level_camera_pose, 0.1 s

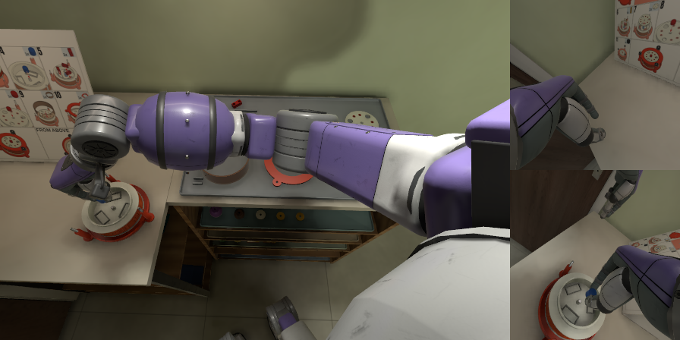R -318 447 199, -3 100 0, -100 -3 -3, 4, tips 15 33 124, 16 60 125, 7 44 66, -10 42 59. L -532 399 139, 0 100 0, 96 0 -27, 9, tips 15 -29 124, 15 -64 125, 7 -43 74, -10 -40 66. Base. Head -29 60. Camera 533, 0 86 51, 100 0 0
R420612300497600500400497497004t500500500i500500500m500500500r500500500 L367600285500600500596500473009t500500500i500500500m500500500r500500500 B500500500 E500500

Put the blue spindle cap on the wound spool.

R420617299497600500400497497000t501507498i501493498
